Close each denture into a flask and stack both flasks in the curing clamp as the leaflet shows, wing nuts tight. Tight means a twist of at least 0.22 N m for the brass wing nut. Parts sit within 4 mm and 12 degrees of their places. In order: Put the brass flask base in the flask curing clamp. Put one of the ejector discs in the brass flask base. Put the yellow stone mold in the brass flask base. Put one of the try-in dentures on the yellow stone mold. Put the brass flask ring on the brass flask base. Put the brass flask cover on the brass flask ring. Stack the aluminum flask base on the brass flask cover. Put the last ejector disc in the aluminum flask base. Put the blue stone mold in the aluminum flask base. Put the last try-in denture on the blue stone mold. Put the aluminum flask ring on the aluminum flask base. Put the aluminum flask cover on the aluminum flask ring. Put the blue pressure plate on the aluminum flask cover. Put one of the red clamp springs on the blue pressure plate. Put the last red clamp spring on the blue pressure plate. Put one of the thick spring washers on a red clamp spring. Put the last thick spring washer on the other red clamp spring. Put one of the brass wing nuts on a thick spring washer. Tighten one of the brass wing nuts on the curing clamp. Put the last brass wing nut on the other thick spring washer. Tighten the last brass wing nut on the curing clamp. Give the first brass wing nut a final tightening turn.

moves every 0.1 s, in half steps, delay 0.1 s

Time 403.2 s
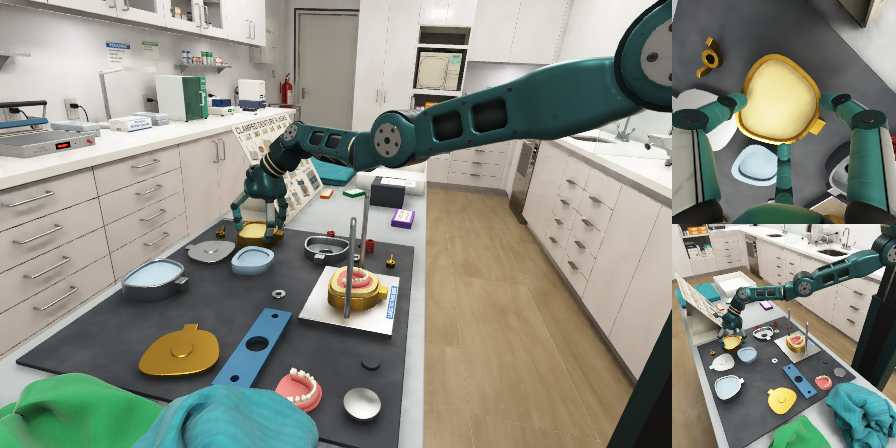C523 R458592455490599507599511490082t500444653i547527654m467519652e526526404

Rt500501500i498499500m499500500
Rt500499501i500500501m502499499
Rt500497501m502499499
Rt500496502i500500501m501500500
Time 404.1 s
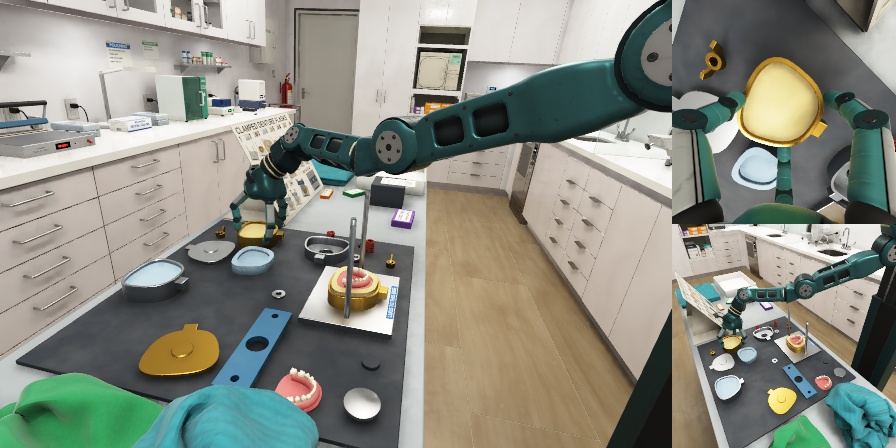C523 R457592455489599508599512491094t500437653i552530655m463521652e527528403

hold
Rt500500501i499499500
Rt500499500
hold
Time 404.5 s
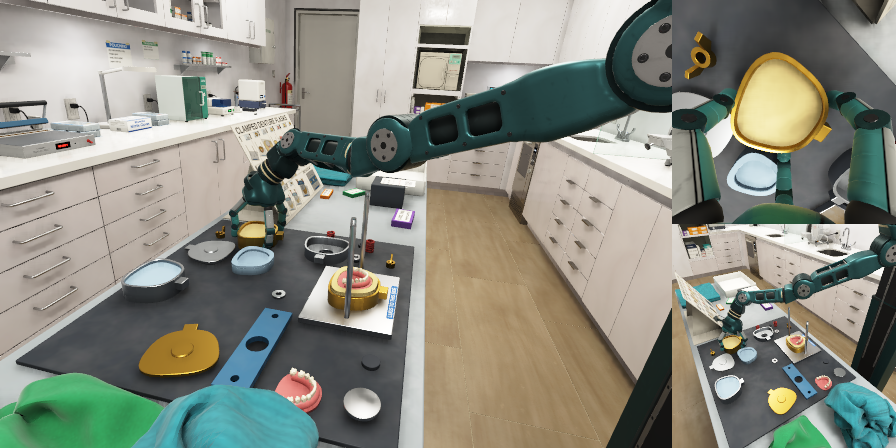C523 R457595455492599507599508491096t500433654i552530655m463521652e526527403

Rt500501500i498499500
hold
hold
hold
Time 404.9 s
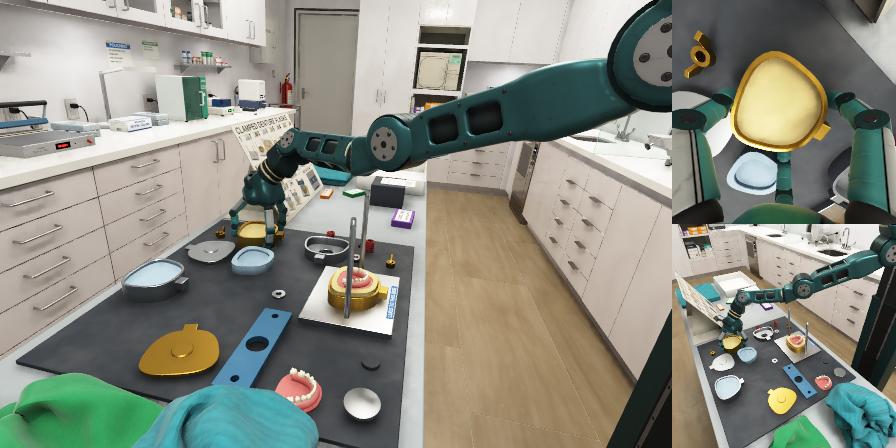C523 R457595455493599507599508491096t500432654i551529655m463521652e526527403

Rt500502501
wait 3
Rt500502500
hold
Ri498499500
hold
hold
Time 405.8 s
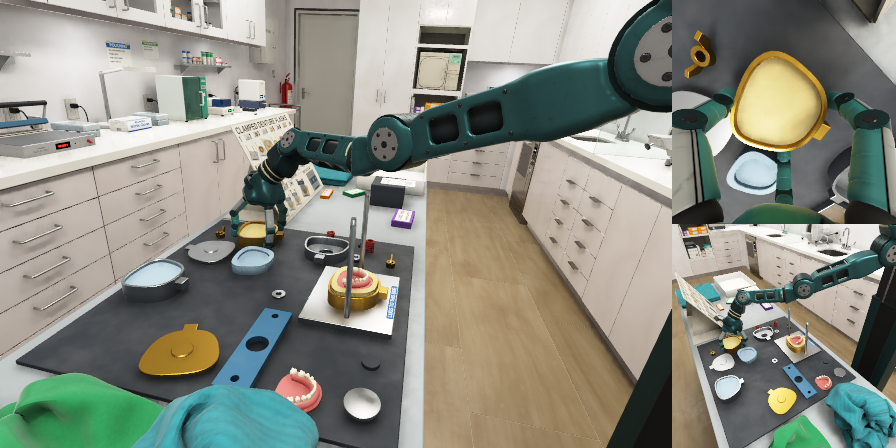C523 R457595454493599507599508491095t500433654i550529654m463521652e526527403

hold
hold
hold
Rt500503501
hold
hold
Ri498499500
hold
Rt500502500
hold
Ri497498501
hold
Rt500502500
hold
Ri498499500
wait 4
Ri498499500
Rt500503501i498499499
hold
hold
Rt500506501i495497500m502499500
Ri494497500
Rt500505499i501500498
Rt500509498i497498498m505497499
Rt500514499i491495499m511494498
Rt500521499i479488498m519489494
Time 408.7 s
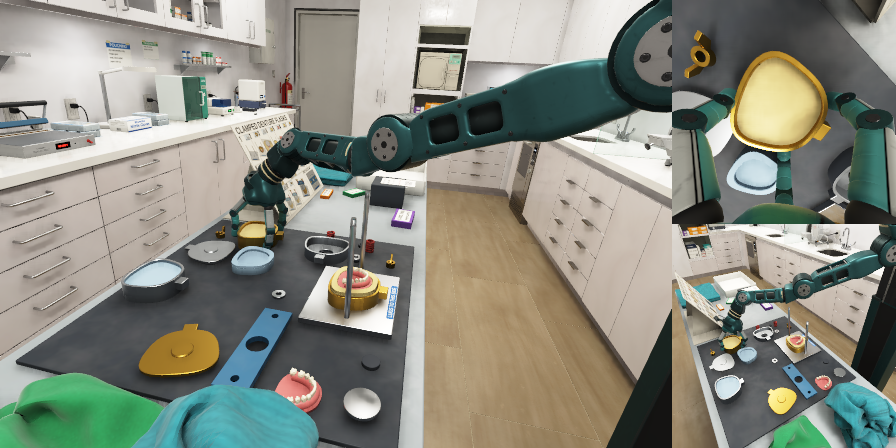C523 R457595454493599507599508491093t500434653i551529653m465520652e526527403

Rt500519500i481489499m516491495
Rt500514500i487493500m510495497
Rt500520499i478488498m517491494
Rt500523498i474486496m520489492
Rt500533496i462479491m531483485
Rt500539494i456475486m536480480
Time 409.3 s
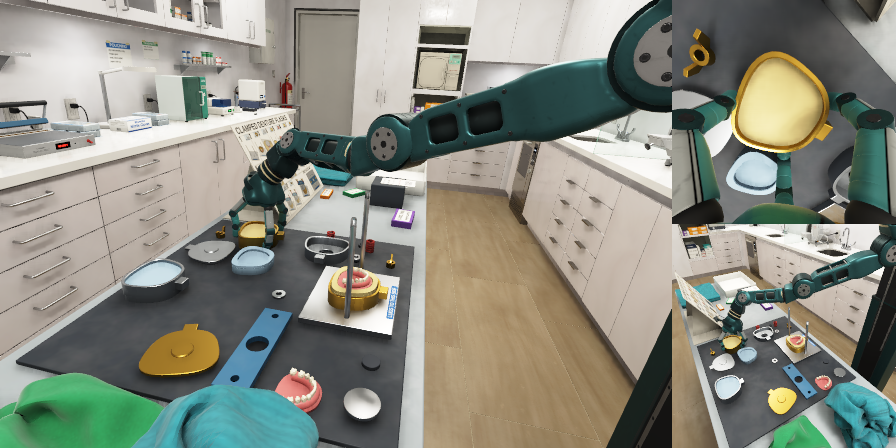C523 R457595454493600507599507491089t500437652i550529653m468519652e526526403

Rt500539494i455475486m537480480
R501500502m537480480
Rm537481480
Rm537481480
Rm537481480
Rm537481479
Rm537481479
R500494503m537481479e502494499
R500482503m537482479e501484502
R498464501t500539494m537482479e502474499
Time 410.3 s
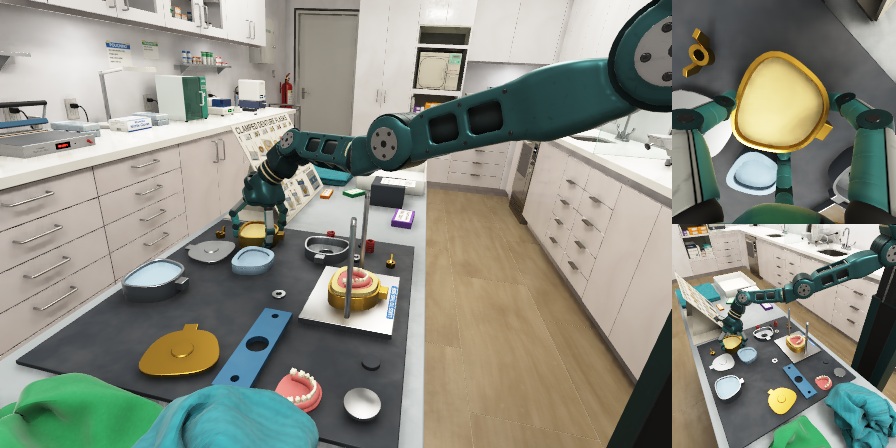C523 R458595454493600507599507491087t500437652i549528653m469518651e525526403

R500446500m538482479e503470498
R500440497m538482479e505468496
R502444499m538482479e503466498
R500452500m538482479e502462499
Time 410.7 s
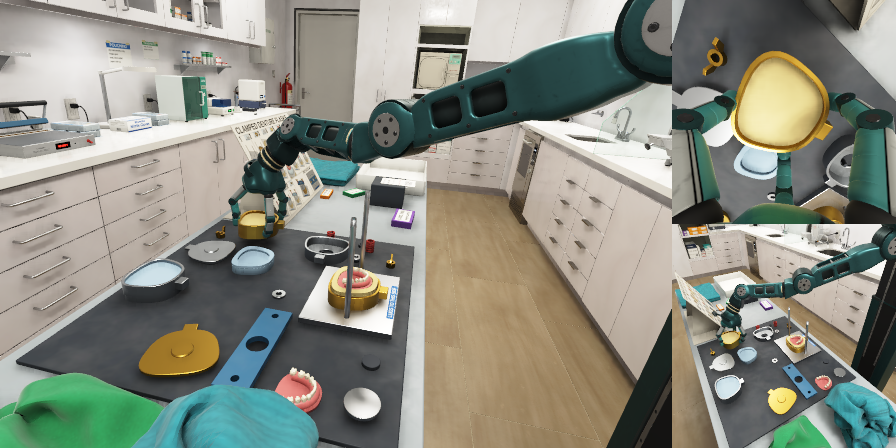C523 R458587455493600507599508491087t500437652i549529653m469518651e526520403

R500458500m538482479e500460500
R498456501i455475486m538483479e500458500
R500462500i455475486m538483479e500456500
R500476500i455475486m538483479e498462501
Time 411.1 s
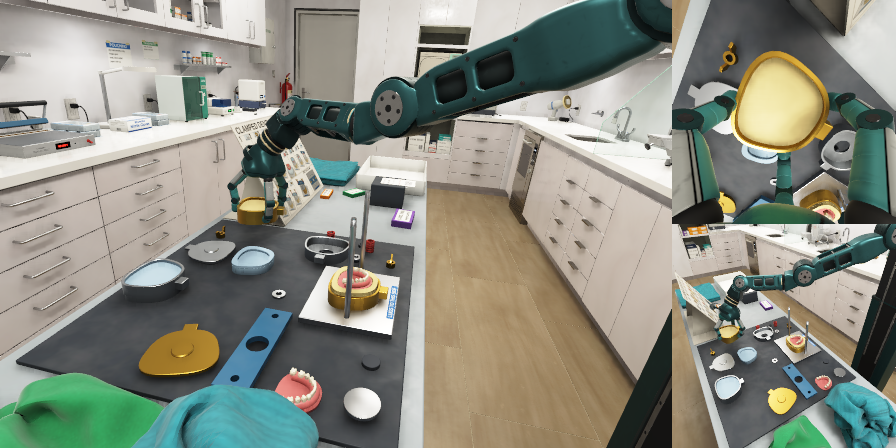C523 R457578455493600507599508491087t500437652i549528653m469518651e526512403

Ri455475486m538483479e498478501
Ri455475485m538483479
Ri455475485m538483479
Ri455475485m538483479
